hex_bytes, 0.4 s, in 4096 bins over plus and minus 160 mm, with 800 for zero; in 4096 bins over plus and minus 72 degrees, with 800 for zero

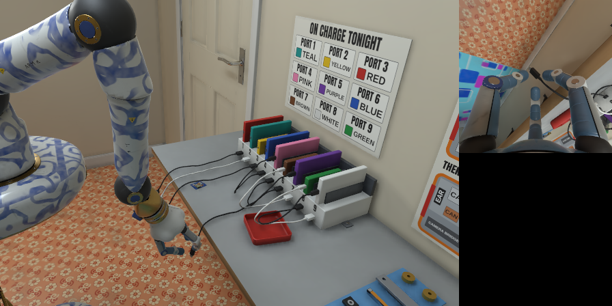R -85 623 657, 39 87 28, 73 -48 47, 28, tips 0 -22 147, 19 11 147, -19 11 146. Base. Camera 1367, 2 47 88, 100 -4 0

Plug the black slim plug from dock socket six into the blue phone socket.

7DE7F58127F7869796CE1800800800800800800800800800800800800
